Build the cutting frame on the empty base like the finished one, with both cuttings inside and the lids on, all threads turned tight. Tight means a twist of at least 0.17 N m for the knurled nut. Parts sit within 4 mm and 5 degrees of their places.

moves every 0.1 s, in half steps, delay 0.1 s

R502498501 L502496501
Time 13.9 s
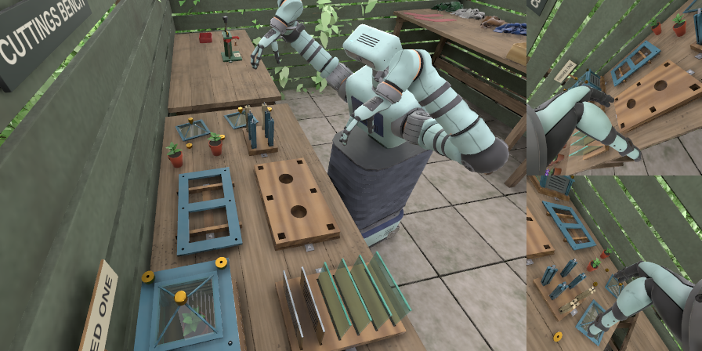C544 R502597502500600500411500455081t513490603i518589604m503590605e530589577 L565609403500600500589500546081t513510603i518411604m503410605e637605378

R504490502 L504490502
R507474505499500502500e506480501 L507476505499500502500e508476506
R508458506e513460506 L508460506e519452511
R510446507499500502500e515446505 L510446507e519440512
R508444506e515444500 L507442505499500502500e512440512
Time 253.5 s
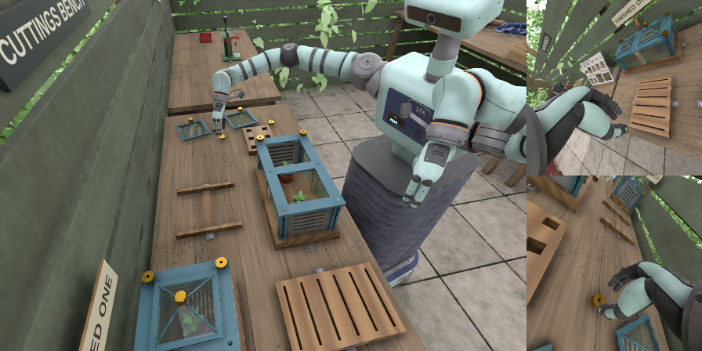C544 R453664487500600500469500405031t513518604i520562605m506562605e526599524 L572599337500600500547500588017t513476605i520446605m505446605e645560315

R504528502t500508498i500496499m500496499
R502512501t500501500i500499500m499500500
Rt500498500i500501500m500500501
Rm500501501
Rt500501500i500498500m500498500
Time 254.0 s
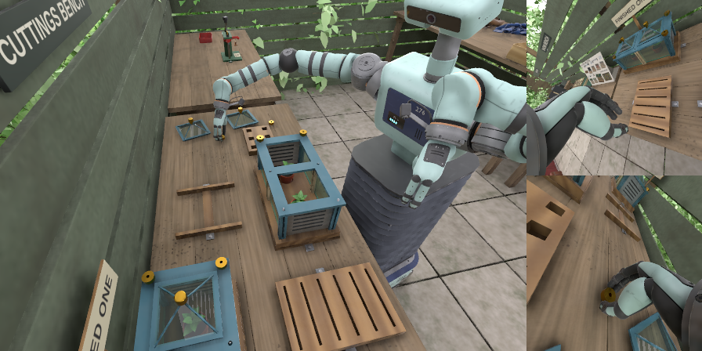C544 R453669487500600500469500405029t513519604i520560605m505560605e526602523 L572599337500600500547500588017t513476605i520446605m505446605e645560315

Rt500503501i500496500m500495500
Ri500496500m500495500
Rt500504500i500496500m500495500
Rt500505500i500496500m500495500
Rt500503500i500496500m500498500
Rt500504499i500499500m500498499
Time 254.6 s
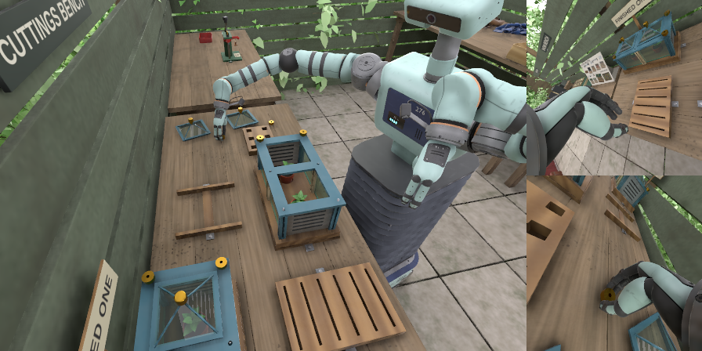C544 R453668487500600500469500405020t513522605i520555605m505555606e526602524 L572599337500600500547500588017t513476605i520446605m505446605e645560315

Rt500509497i500498499m500496498
Rt501514495i499496498m500494497
Rt501513496i499495498
Rt501513496i499494498m499492497
Rt500512497
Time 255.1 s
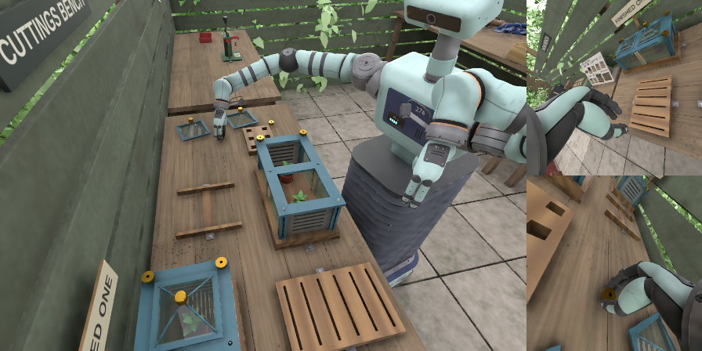C544 R453669487500600500469500405018t513525604i520555605m506555605e526602524 L572599338500600500547500588017t513476605i520446605m505446605e645560315

hold
hold
R503470499500498500500
R503442499500496500500
R505418498500494500500
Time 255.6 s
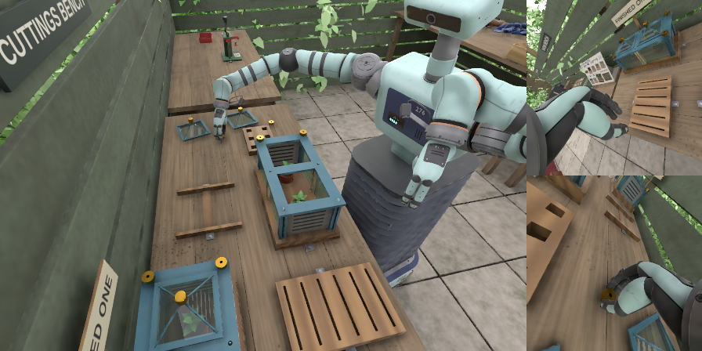C544 R453665487500600500470500404017t513524604i520554605m505554605e526599524 L572599338500600500547500588017t513476605i520446605m505446605e645560315

R505402498500490500500
R509394493500488500500
R513392484500488500500
R525396472500490500500
R536404457500490500500
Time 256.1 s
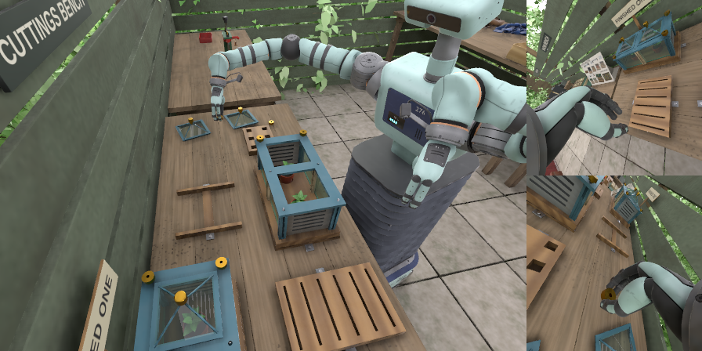C544 R455638484499600500480500402017t513524604i520554605m505554605e529586526 L572599338500600500547500588017t513476605i520446605m505446605e645560315

R546420444500488500500
R555436432499488497500
R564454423499488497500e505474498
R566468418500488500500
R570480415500488500500
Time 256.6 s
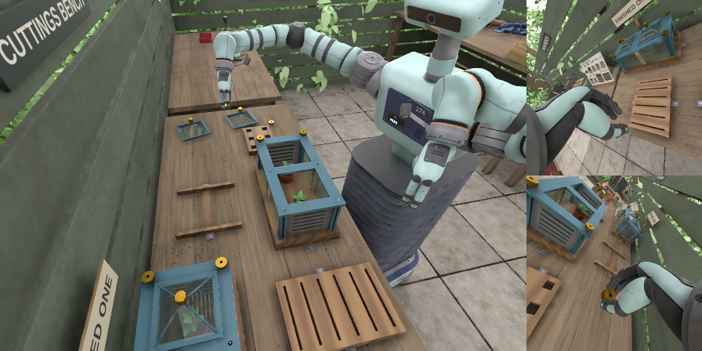C544 R470620467500600501491501400017t513524604i520554605m505554605e532578528 L572599337500600500547500588017t513476605i520446605m505446605e645560315

R570488415498488499500
R570492413498488499500
R570494413498488499500
R570496413498488499500
R570496413498488499500
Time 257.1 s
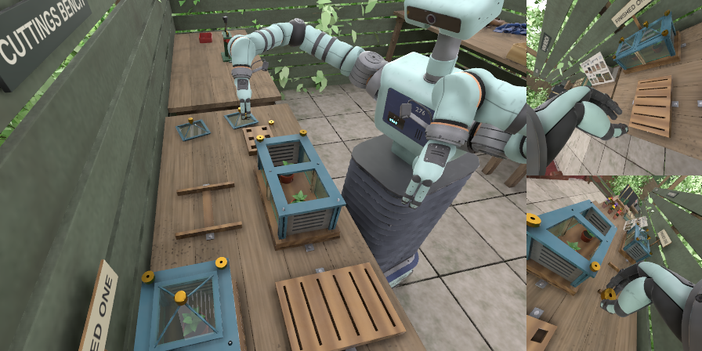C544 R490618440499600501503501400017t513524604i520554605m505554605e529576523 L572599337500600500547500588017t513476605i520446605m505446605e645560315

R570494415498490499500
R570494415498490499500e478490449
R570494415498488499500
R570494415500488500500
R570496415500488500500
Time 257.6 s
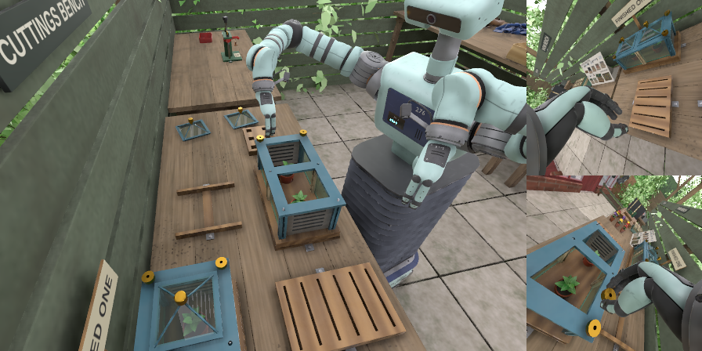C544 R507618418500600500512500401017t513524604i520554605m505554605e523574509 L572599337500600500547500588017t513476605i520446605m505446605e645560315

R570494415498488499500
R569494417498488499500
R569494417498488499500
R569494417498488499500
R569494417498490499500
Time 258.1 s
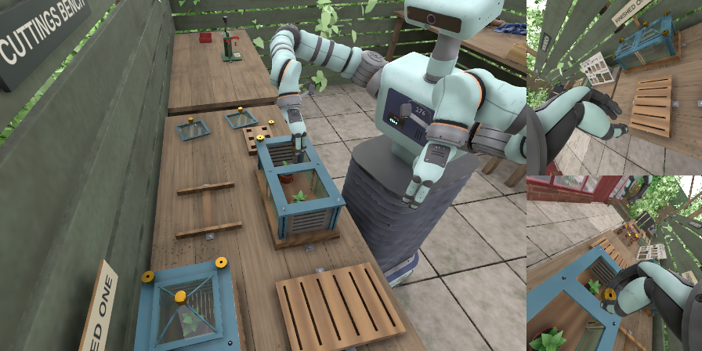C544 R526617394500600501524501403017t513524604i520554605m505554605e520572487 L572599337500600500547500588017t513476605i520446605m505446605e645560315

R569494417497490501500
R568494418499488502500e516490409
R564498423500490500500
R555504432498492499500
R540518452498492499500
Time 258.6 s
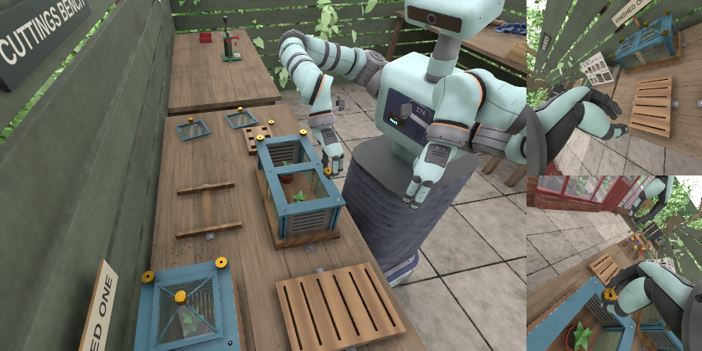C544 R544617371500600501533501406017t513524604i520554605m505554605e524571463 L572599337500600500547500588017t513476605i520446605m505446605e645560315

R525532472498494499500
R509530489497496501500t499513496
R502522501
R501510503
R501500503
